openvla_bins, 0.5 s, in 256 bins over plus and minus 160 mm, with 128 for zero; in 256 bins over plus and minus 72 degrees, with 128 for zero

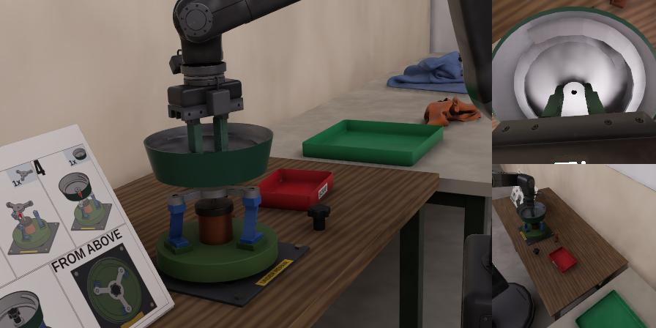R -58 -8 1075, 5 96 27, 80 -20 57, 33. Base. Camera 465, -6 -96 -27

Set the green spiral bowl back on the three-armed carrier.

129 137 131 128 128 128 0 128 128 128
